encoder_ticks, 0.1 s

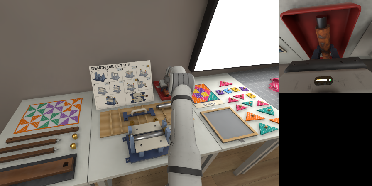R joints 20 64 55 11 42 -28, 816 -246 819, 36 0 -93, -2 100 0, 31. Torso joints 458. Base. Camera 9 132 1500, 76 -16 -64, -21 -98 0
2276,2774,2668,2168,2530,1735,31,458,0,0,2048

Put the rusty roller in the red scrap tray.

2276,2774,2669,2167,2530,1735,42,459,0,0,2048
